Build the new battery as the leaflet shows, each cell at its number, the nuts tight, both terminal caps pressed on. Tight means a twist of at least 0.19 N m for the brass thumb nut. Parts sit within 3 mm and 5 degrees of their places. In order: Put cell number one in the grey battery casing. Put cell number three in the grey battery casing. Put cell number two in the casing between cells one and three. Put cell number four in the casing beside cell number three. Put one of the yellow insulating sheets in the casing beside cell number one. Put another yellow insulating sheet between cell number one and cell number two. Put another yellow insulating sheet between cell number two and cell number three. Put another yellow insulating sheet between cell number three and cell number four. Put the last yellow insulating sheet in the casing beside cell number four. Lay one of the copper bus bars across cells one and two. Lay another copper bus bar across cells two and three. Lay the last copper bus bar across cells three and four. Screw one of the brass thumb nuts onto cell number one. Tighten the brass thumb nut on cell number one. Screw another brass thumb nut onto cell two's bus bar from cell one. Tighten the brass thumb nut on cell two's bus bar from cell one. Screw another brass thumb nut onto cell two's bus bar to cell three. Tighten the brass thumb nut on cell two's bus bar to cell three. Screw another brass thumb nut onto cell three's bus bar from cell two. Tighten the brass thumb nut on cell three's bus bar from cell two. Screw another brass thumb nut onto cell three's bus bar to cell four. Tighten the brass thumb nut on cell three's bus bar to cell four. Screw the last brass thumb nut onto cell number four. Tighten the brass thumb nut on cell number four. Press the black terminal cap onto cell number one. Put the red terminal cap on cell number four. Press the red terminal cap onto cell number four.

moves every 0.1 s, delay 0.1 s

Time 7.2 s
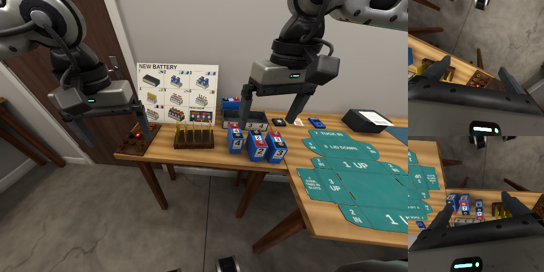C542 R536549314500600500401500483110e603505289 L452556307500600500401500483110e390512271

hold
R500497500 L500498500
R500491500e500491500 L500491500e500491500
R500483500e500482500 L500482500e500482500
R500476500e500477500 L500476500e500477500
R500473500e499477500 L500473500e501476500
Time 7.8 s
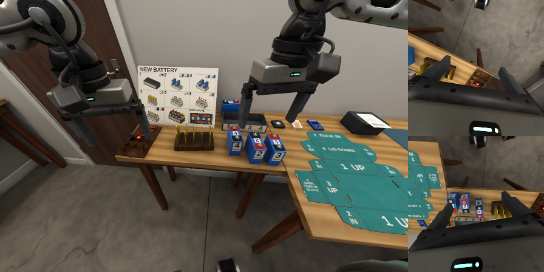C542 R536548314500600500401500483110e603506289 L452556307500600500401500483110e391513271

R500477500e500478500 L500477500e500478500
R500479500e500478500 L500479500e500479500
R500479500e500479500 L500479500e500479500
R500482500e500481500 L500482500e500480500
R500490500e501486500 L500490500e499486500
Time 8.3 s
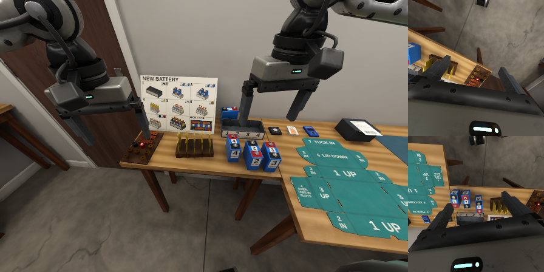C542 R536547314500600500401500483110e603505289 L452555307500600500401500483110e391513271

hold
hold
hold
hold
hold
B500500503
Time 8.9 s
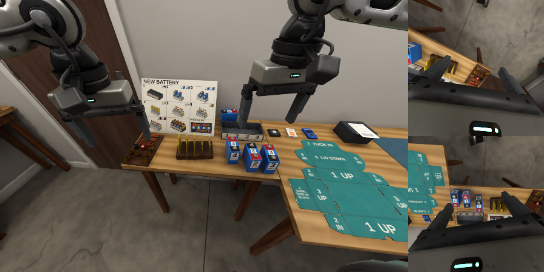C542 R536548314500600500401500483110e603505289 L452556307500600500401500483110e390512271

B501500511
B501500521
R499500500 L499500500 B502500532
B503500542
R499500500 B504500552
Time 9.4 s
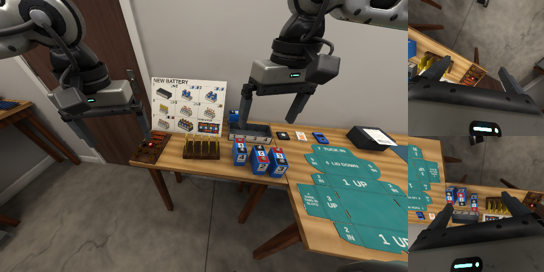C542 R536548314500600500401500483110e604505288 L452556307500600500401500483110e391512272

L499500500 B504500560
B504500567
B504501572
R499500500 B505501576
B505500579
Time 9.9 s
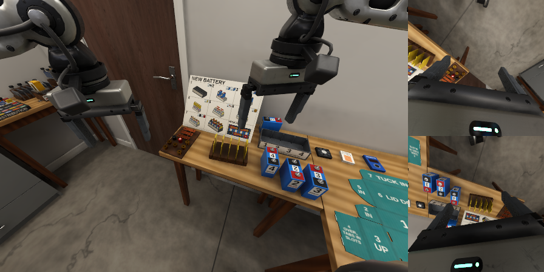C542 R536548314500600500401500483110e605504286 L451556307500600500401500483110e392512273

B505500580
B505500580
B505501578
B505501575
B504500570
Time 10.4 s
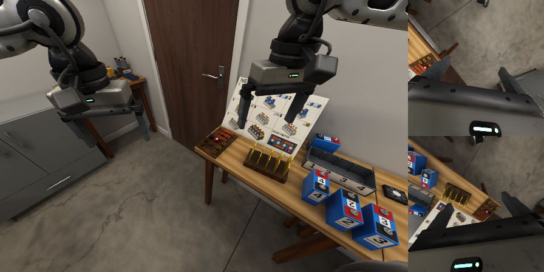C542 R536548314500600500401500483110e605504286 L451556307500600500401500483110e392512273

B504500563
B503500556
R501500500 B503500548
B502500539
B502500528
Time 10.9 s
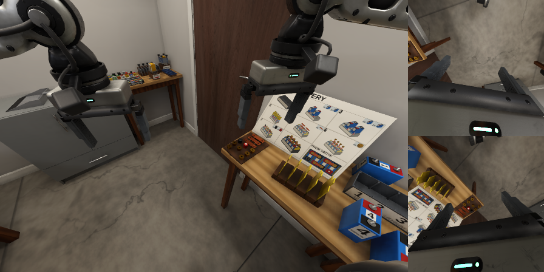C542 R536548314500600500401500483110e604504288 L451556307500600500401500483110e391512272

L501500500 B501500518
R501500500
L501500501 B503500495
B509500484
L501500501 B515500473
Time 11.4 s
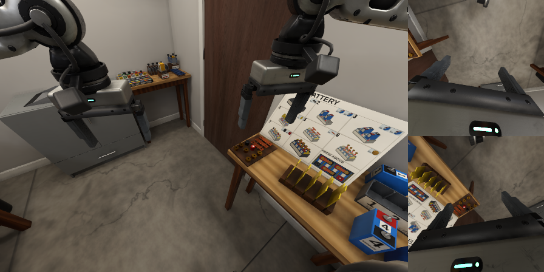C542 R536548314500600500401500483110e603505290 L452556308500600500401500483110e390512270

R501500501 B520499462
R501500500 B525499452
B530499444
L501500501 B534498437
B538497430
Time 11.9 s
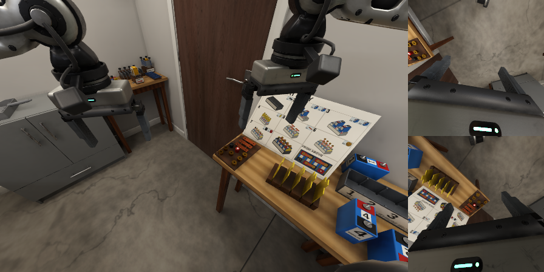C542 R536548314500600500401500483110e602505290 L452556307500600500401500483110e390512267

R501500500 L501500501 B540497425
B541497422
B542497420
B542497420
B541497422
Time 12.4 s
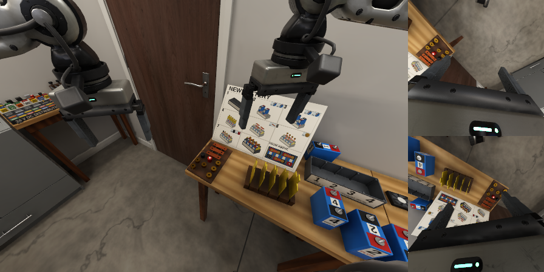C542 R536548313500600500401500483110e602505290 L452556308500600500401500483110e390512265

R501500500 B539497426
B537498431
B534498437
B530498444
B525499453
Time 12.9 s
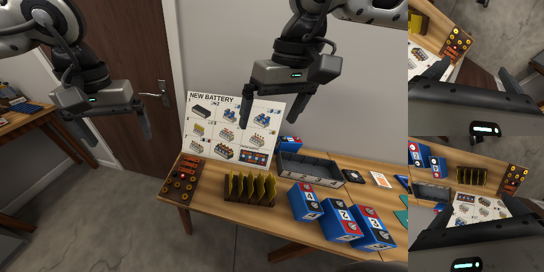C542 R537548313500600500401500483110e603505289 L452556308500600500401500483110e390512267

R500500499 B519500463
R499500499 B513500474
L499500499 B508500485
R499500500 L499500499
L499500499
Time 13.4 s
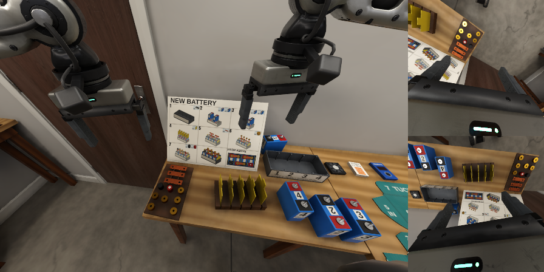C542 R536548314500600500401500483110e603505289 L452556308500600500401500483110e390512270

hold
hold
hold
hold
hold
R505497497501500500500 L496494501
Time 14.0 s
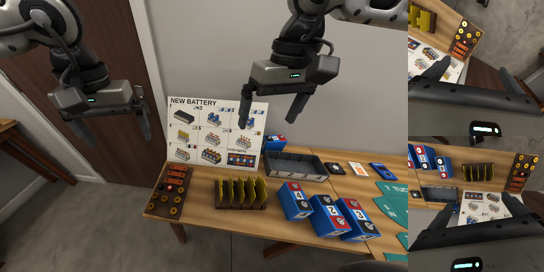C542 R536548314500600500401500483110e603505289 L452556307500600500401500483110e390512271

R512497494502501500500 L490489504
R526506495505502501500 L476486510
R539518501507503501500 L461487515
R545526516507504501500 L451490519
R544529531506503500500 L446494520
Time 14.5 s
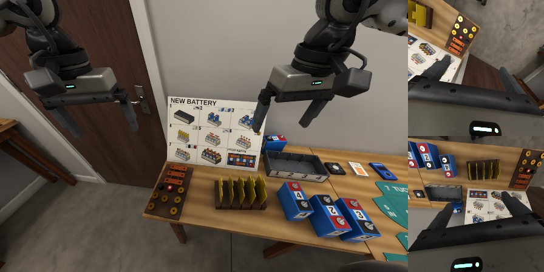C542 R547551312499600507401500486110e612511282 L442551311500600500401500483110e387512267

R540528542505503500500 L444498521
R537526548505502500500 L445501521e492503489
R534525551505502500500 L447505521
R532525553505502500500e497502506 L450508519
R529524555504502500500 L463513514
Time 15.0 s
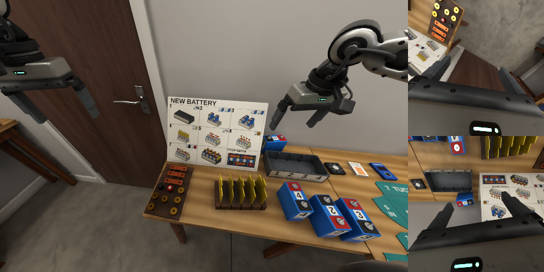C542 R568566334499599516400500491110e619522275 L413550323501600500401501483110e382515261

R527523556504501500500 L478515509
R526525555504501500500 L491512505
R524527553504501500500 L498507502
R518527543503501500500 L500503500
R511528530
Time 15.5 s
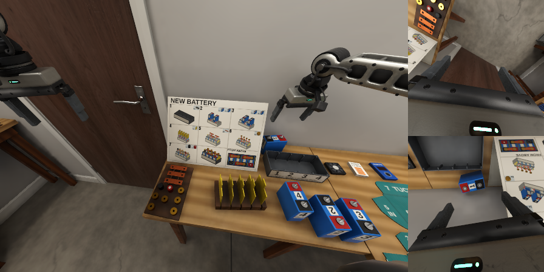C542 R583579362499598522400500494110e614523284 L402556327500600500401500484110e381518260

R504535516
R500542506
R499541501
R499534500e496508504
R499522500501500500500
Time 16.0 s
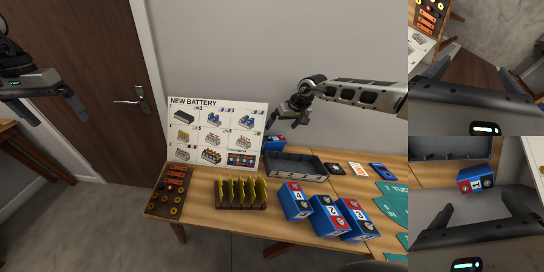C542 R586599370499597523400500494110e609529290 L402556327500600500401500483110e381518260

R499510501
R500503500
hold
R500500500
hold
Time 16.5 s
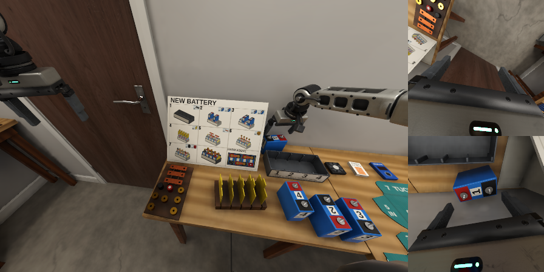C542 R586605370499597524400500494110e608530291 L402556327500600500401500483110e381518260

R500501500
R499504498496500500500
R498509496493500500500
R497513497493500500500
R498517497494500500500
R499520499
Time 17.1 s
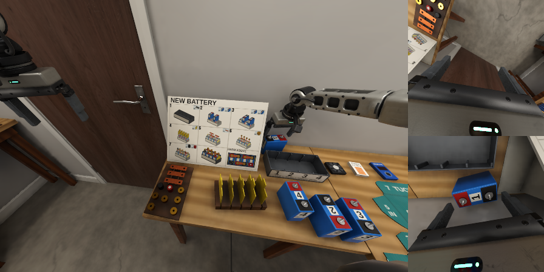C542 R585609369499599516400500494110e606531294 L402556327500600500401500483110e381518260

R501522499
R500517500
R500509500
R500503500
hold
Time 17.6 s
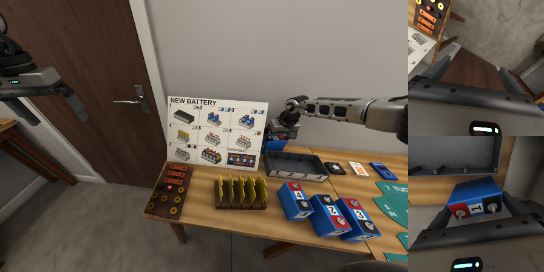C542 R585617368499599514400499494110e603535296 L402556327500600500401500483110e381518260

R500500500500500499476
hold
R500500500500500500500
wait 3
R500491500
R500480500
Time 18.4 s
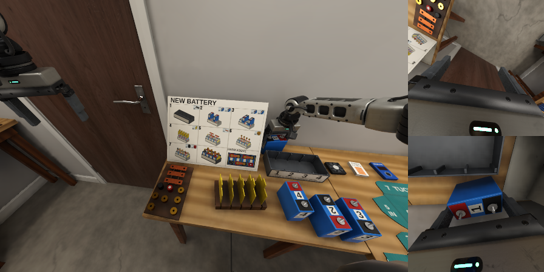C542 R585617368499599514400500494100e603535296 L402556327500600500401500483110e381518260

R499459502
R498441501
R499432501e507474493
R500431500e505473493
R499433501
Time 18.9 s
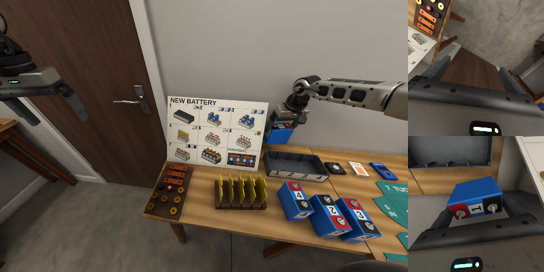C542 R585597368499599513400500494100e606527293 L402556327500600500401500483110e381518260

R499436499500502500500
R498443495500511502500
R497453490500523504500
R497466484499534506500
R496476481499542507500
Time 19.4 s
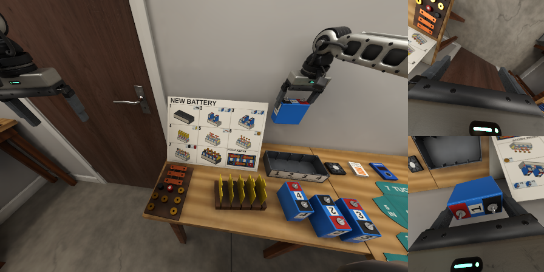C542 R585567366499599513401497512100e607518290 L402556327500600500401500483110e381518260

R496483481498545507500e508494489
R496487482498546507500e508496489
R496491482498546506500e508498489
R496494483497546506500e507499490
R496496484497547507500e506500492
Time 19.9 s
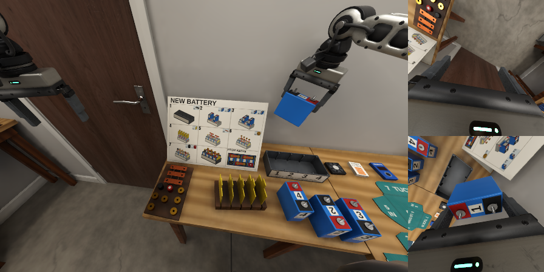C542 R583559356497599512441489580100e612515284 L402556327500600500401500483110e381518260

R496496485497547506500e506501492
R497498486497546506500e506501492
R497499487497546506500e506501491
R497500488497547506500
R497500489496546505500
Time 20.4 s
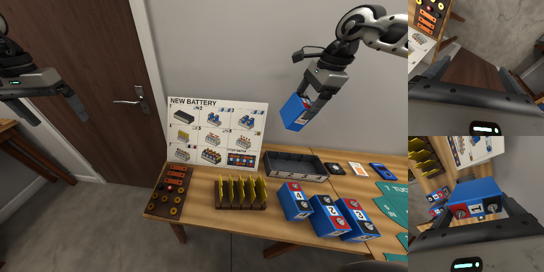C542 R581559349495599510524492597100e615516279 L402556327500600500401500483110e381518260

R497501490496546505500
R497503491496546505500
R498504492496546505500
R498505493496546505500e503500495
R498506493496547505500e503500495
